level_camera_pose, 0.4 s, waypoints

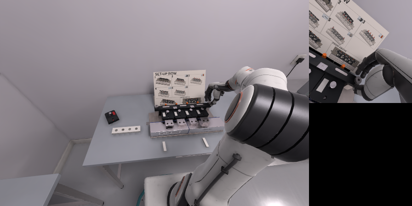R 396 500 571, 1 100 0, -3 0 100, 29, tips 21 41 176, 34 91 178, 9 92 178, -14 57 94, -30 56 85. Base. Head -6 42. Camera 1457, 0 67 74, 100 0 0
R599625393501600500497500600029t500500500i500500500m500500500r500500500l500500500 B500500500 E500500

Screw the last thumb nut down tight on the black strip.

R599625393501600500446500584029m500501500
